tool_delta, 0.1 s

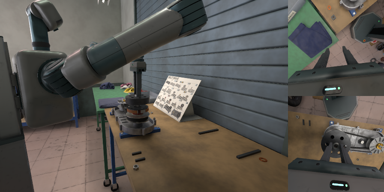R -35 154 772, 0 100 0, -34 0 94, 32. L -388 123 1224, 0 100 0, -17 0 -99, 56. Base. Camera 1188, 0 21 98, 100 1 0

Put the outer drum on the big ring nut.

R501500504500499500468 L500500500 B500500500
